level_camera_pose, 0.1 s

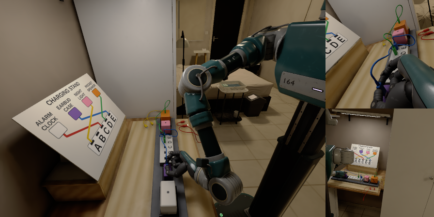R -15 458 376, -89 44 12, 9 -10 99, 1, tips 19 35 106, 19 58 108, 6 45 62, -11 43 56, -22 42 51. Base. Camera 556, -2 49 87, 100 5 0
R496614344411544512509490599001t500500500i500500500m500500500r500500500l500500500 B500500500

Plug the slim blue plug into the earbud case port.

R496614344411544512509490599000t501508497i501492496
